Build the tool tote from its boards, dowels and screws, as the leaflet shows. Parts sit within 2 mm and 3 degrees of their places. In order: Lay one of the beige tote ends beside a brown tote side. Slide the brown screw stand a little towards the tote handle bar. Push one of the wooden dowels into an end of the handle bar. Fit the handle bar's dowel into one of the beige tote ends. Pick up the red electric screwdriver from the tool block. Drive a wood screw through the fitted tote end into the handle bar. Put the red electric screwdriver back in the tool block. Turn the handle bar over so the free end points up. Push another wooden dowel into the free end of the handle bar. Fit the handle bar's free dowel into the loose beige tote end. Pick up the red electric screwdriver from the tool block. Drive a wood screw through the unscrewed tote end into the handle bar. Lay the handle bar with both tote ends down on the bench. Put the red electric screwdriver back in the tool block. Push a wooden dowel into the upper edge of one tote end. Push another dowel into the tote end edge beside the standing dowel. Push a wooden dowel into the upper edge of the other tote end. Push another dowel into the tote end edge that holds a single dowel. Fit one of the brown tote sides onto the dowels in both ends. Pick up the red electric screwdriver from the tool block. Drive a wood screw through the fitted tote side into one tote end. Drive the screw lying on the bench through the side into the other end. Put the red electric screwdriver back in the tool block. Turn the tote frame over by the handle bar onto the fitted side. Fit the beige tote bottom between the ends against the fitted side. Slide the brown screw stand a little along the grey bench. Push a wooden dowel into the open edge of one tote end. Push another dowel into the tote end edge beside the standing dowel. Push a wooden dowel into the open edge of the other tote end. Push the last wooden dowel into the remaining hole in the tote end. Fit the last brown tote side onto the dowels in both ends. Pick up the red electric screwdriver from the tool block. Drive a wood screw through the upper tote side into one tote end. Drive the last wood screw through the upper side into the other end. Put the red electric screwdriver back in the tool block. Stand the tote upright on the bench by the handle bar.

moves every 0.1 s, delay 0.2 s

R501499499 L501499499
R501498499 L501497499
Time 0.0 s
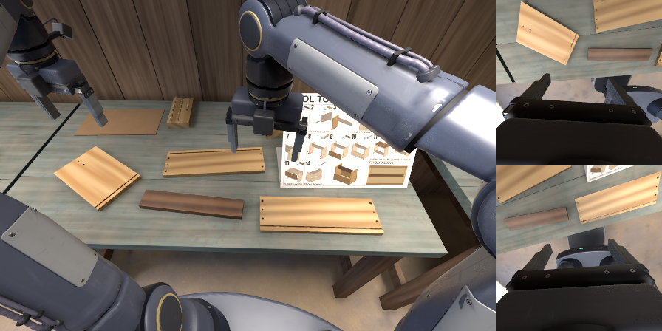C550 R511587326500600500598500479110e560537265 L409585349500600500598500479110e429540275 E512549

R501494499e500494500 L501493499e500494500
R501488498e500488500 L501488499e500488500
R501482498e500482500 L501482498e500482500
R501478499e500480500 L501478498e500480500
R500473499e499478501 L501472499e500478501
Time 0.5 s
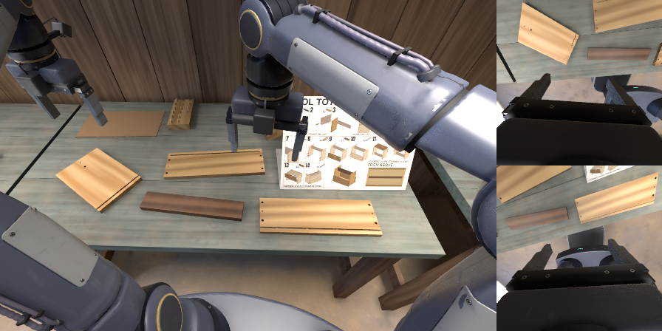C550 R511587326500600500598500479110e560537265 L409585349500600500598500479110e429540275 E512549

R500473499e499479501 L500472499e500479502
R501475499e500478500 L500475499e500479501
R501479499e500479500 L501479499e500479500
R501479498e500479500 L501478499e500478500
R501478498e500479500 L501478498e500479500
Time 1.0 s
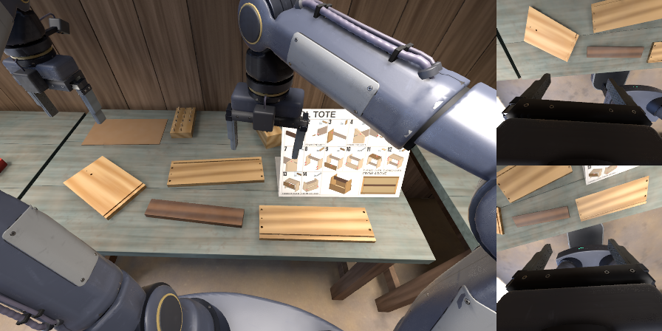C550 R511586326500600500598500479110e559537265 L409583349500600500598500479110e429540275 E512549

R501478499e500479500 L501478498e500479500
R501479499e500480500 L501479499e500480500
R501480499e500479500 L501479499e500479500
R501479499e500479500 L501479499e500478500
R501478498e500479501 L501477498e500479500
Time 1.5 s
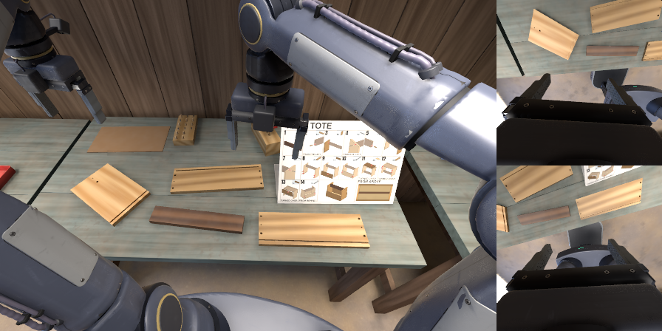C550 R511586326500600500598500479110e559537265 L409583349500600500598500479110e429540275 E512549

R501478498e500480501 L501477498e500480501
R501479499e500479500 L501478499e500479500
R501479499e500479500 L501479499e500479501
R500478499e500479500 L501478499e500479501
R501478498e500479500 L501478498e500479500
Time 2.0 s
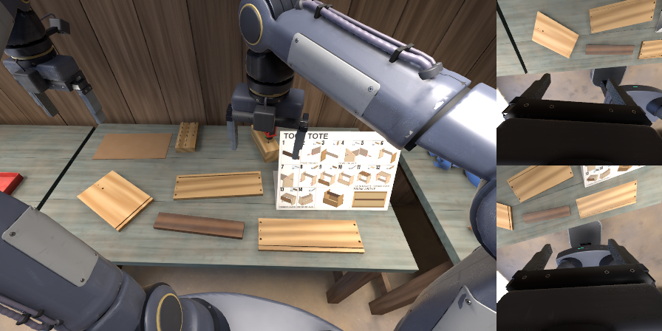C550 R511586326500600500598500479110e559537265 L409583349500600500598500479110e429540275 E512549

R501481498e500479500 L501480498e500479500
R501484499e501479500 L501484498e500478499
R501490499e501485500 L501490499e500485499
hold
hold
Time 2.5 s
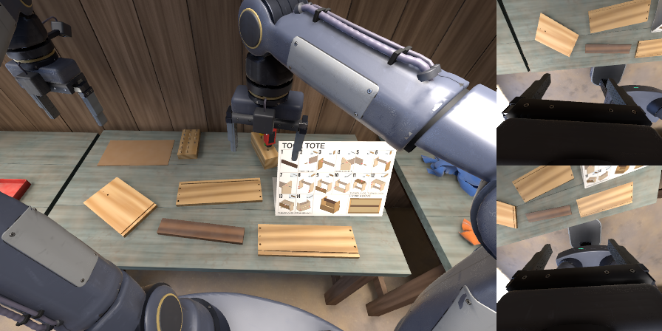C550 R511588326500600500598500479110e560537265 L409585349500600500598500479110e429540275 E512549

hold
hold
hold
B503499501
B512497505
B524494509
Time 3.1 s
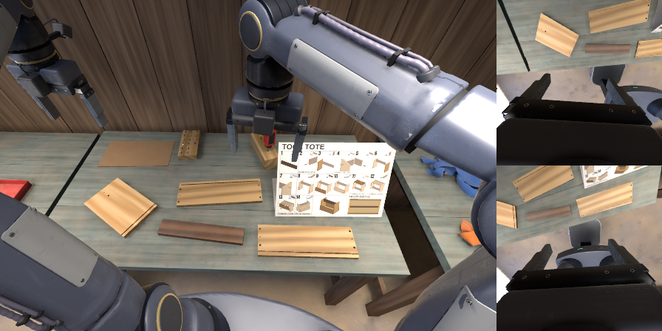C550 R511588326500600500598500479110e560537265 L409585349500600500598500479110e429540275 E512549

B536492513
B546489517
B554488520
B560486523
B563486524
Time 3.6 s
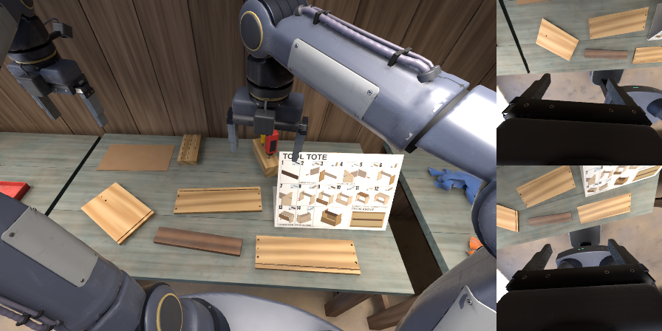C550 R511587326500600500598500479110e561537269 L409585350500600500598500479110e431540278 E512549

B565485525
B562486523
B558487522
B551488520
B544490517
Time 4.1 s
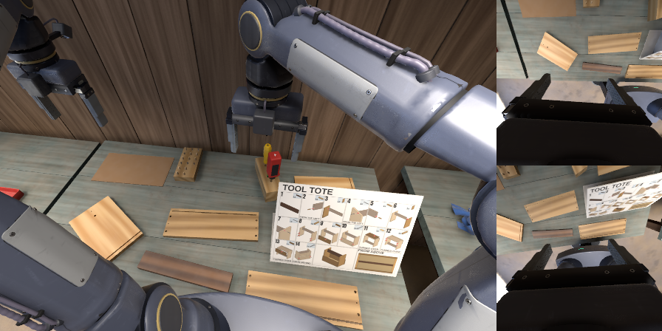C550 R511588326500600500598500479110e560537267 L409585349500600500598500479110e430540276 E512549

B533492512
B522495508
B510497504
hold
hold
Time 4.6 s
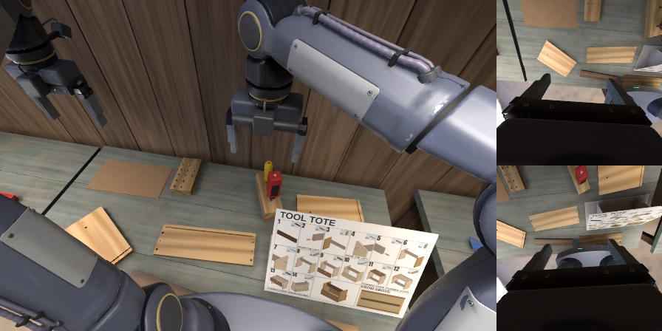C550 R511588325500600500598500479110e559537264 L409585349500600500598500479110e429539273 E512549

hold
hold
hold
hold
hold
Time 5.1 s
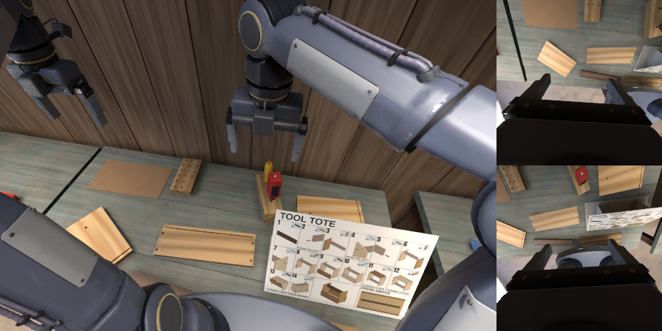C550 R511588326500600500598500479110e560537265 L409585349500600500598500479110e429540275 E512549

R512505501 L513499497500498500500
R524513505500500500497 L528500496500496500500
R537522507 L544500494500493500500
R544529509500499500496 L555501493500491500500
R548535510500497500500 L561503492500490500500
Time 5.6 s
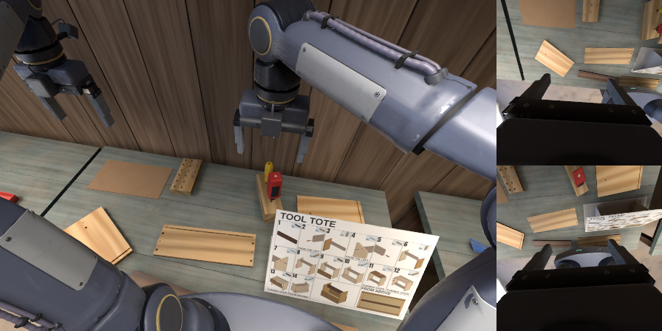C550 R518591328500600500598500479110e564537264 L417585349500600500599500483110e430539272 E512549

R549539511500493500500 L563505493500489500500
R548540510501483500500 L563507494500489500500
R548540510501475500500 L564509494500489500497
R548542510500471500500 L565512494500489499500
R547543510500471500496 L564514495500489499496
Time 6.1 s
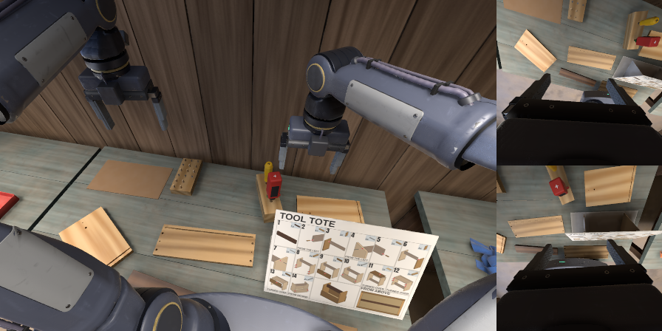C550 R542611334500600500600500497106e574539263 L449588346499600500600501503110e432538270 E512549

R546543510501472500500 L563516495500489499500
R544541509501473500500 L562518496500488500500
R536535507500476500500 L561520497501488499500
R530530506500479500500 L561523497501488499500
R529530506501479500500 L559525498500488499500
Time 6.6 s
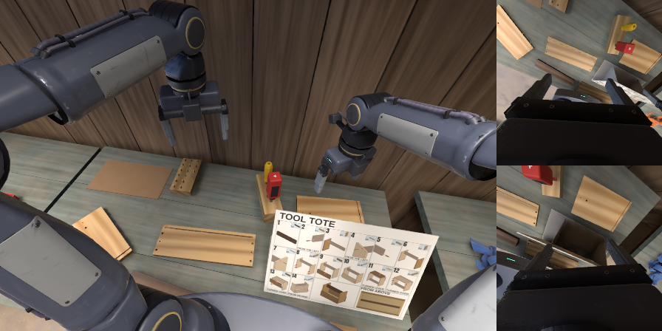C550 R566634340499600500589501546103e583544270 L482597344499600499597501523106e438538281 E512549

R533533507501478499500 L558527499500487500497
R537538508500476499500 L556528501500487500500
R540543509500474500500 L555531501501487499500
R541546509501473500500 L553534502501487499500
R541546509501473500500 L549535502500487499500
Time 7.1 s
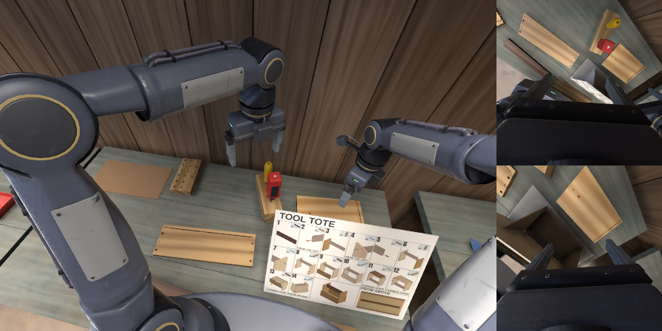C550 R584653344500600499562501578102e592553280 L513612344499600499589501545103e455542297 E512549

R540547509501473500500 L542532502500487499500
R540549509501474500500 L535530503501488499500e531516518
R539548509501481499500 L530528504501489499497
R537547509500489499500 L528531505500488499500
R533545508500495500500 L531540506500486500500
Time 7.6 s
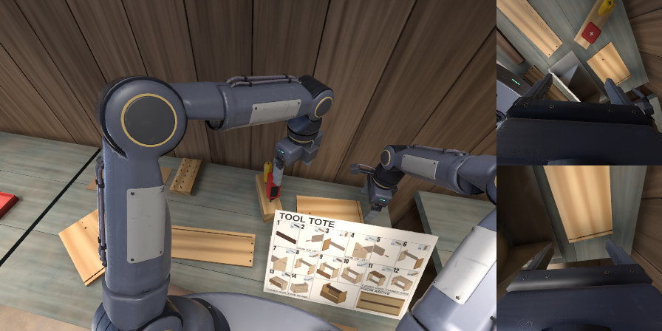C550 R606679349499600500519501598102e605572289 L536629345499600500577501564103e473550306 E512549

R526539506 L534547507501485500500
R515529503501500499500 L530552508501484500500
R506521501 L524553510501483499500
R500509500 L515546510501485499500
R499502499 L509542509500487499500
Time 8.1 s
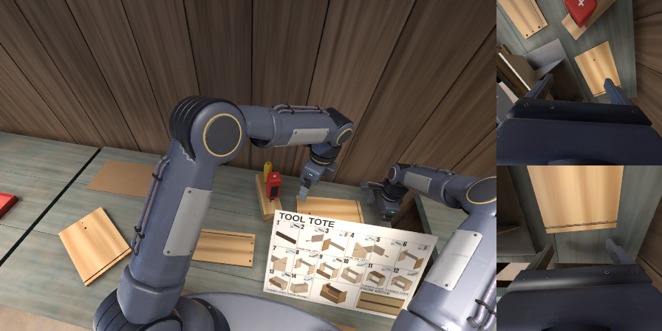C550 R619700352499600500512501599102e610589295 L553653349499600499556501583100e492564313 E512549

L503540509500488499500e512527513
L497544511501487499500
L490550514501484500500
L483553515500483500500
L478549514500485499500
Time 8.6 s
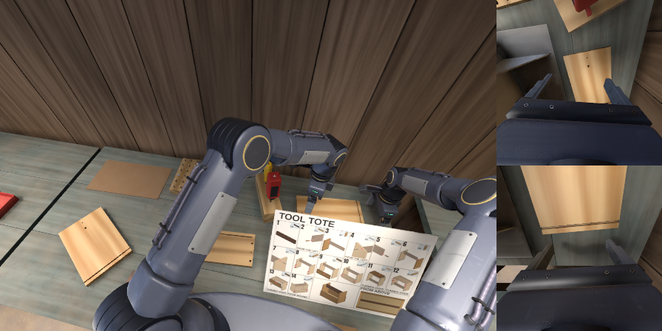C550 R620701352500600500512500599102e610589295 L556677355500600500533500594100e500579319 E512549

L477541512501487499500
L484530507501492500500
L493521502500497500500
L498510500
hold
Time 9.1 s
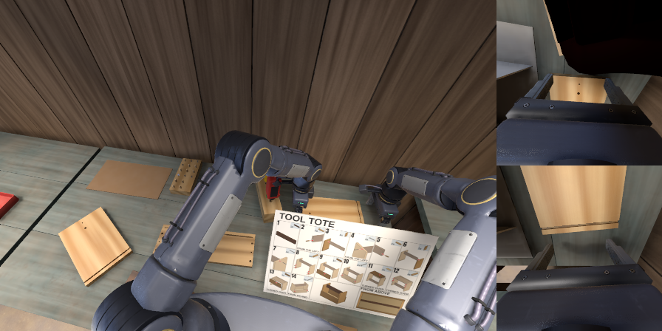C550 R620701352500600500512500599102e610589295 L547700361500600500512500599100e501590324 E512549

hold
hold
L499499500
hold
R498498499
hold
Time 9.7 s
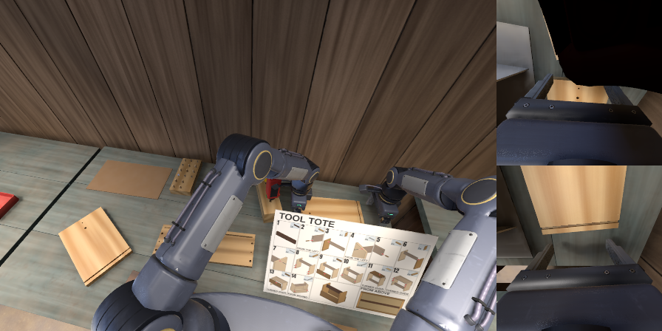C550 R620701352500600500512500599102e610589295 L547701361500600500511500599100e501590324 E512549

hold
hold
R499508500 L498508499
R499517501500499500500 L497517499
R499520501 L497520500
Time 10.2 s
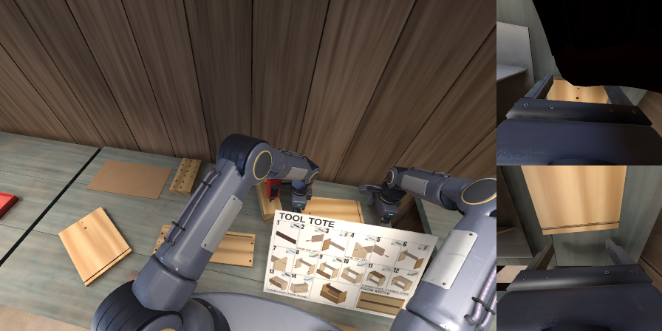C550 R619702353500600500512500599102e610590295 L547703361500600500511500599100e501591325 E512549

R499517501 L498517500
R498512500 L498512499e500511503
R497508500 L499508499e499509503
R494504500 L504504499e501508501
R491501500 L508501498
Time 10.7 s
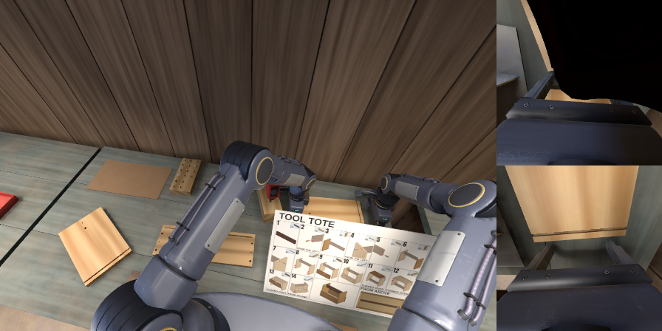C550 R619711353500600500511500599102e610597298 L546711361500600500511500599100e502598326 E512549

R490499500 L509499498501500500500
R490499500 L507499498
R488499501500500500497 L509499498
R485499501500499501497 L512499498500500498500
R485499502500499502497
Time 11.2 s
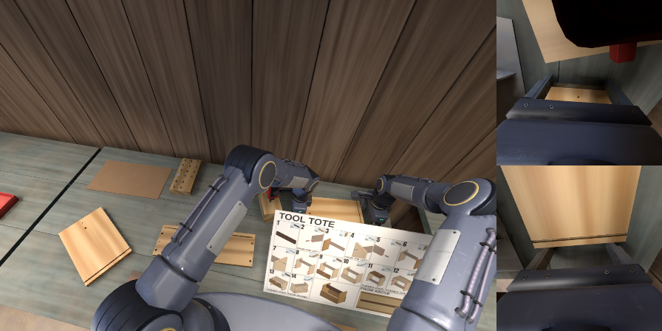C550 R617712353501600500512500599102e609597299 L549712361498600500511500599100e504599325 E512549

R484499502500499502497 L513499497
hold
hold
hold
hold
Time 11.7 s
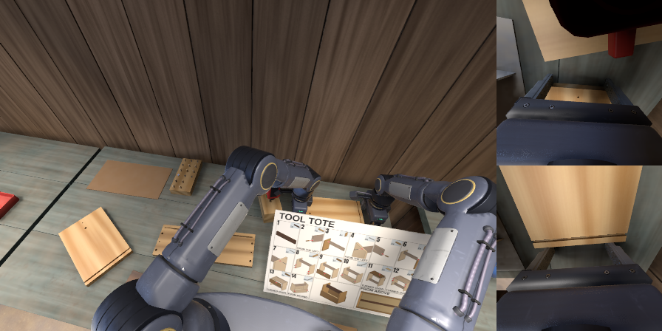C550 R617712353503600499512500599100e608596300 L549712361497600500512500599100e505600325 E512549

R484494502 L512494497
R484488502 L512488497
R484486502 L513484497
R484488501 L513485497
R484493501 L512489497
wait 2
